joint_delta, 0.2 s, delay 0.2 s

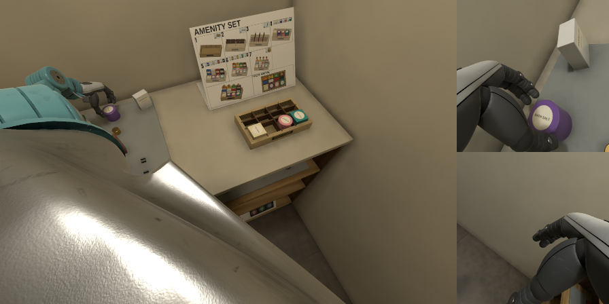R joints -44 -10 17 104 -3 -21 14, 138 -320 732, 0 0 -100, 88 -48 0, 96, tips 15 -12 123, 21 106 124, 4 106 125. L joints -20 44 56 63 60 -56 -30, 203 755 914, 0 0 -100, -84 -55 0, 59, tips 16 -9 125, 24 -82 125, 6 -83 125. Torso joints 428. Base. Head 40 58. Camera 86 44 1470, 40 34 -85, 65 -76 0

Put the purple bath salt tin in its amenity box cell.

Rt500500500 L512497487481497517487487t500498500i500510500m500510500 B500500500 E499500
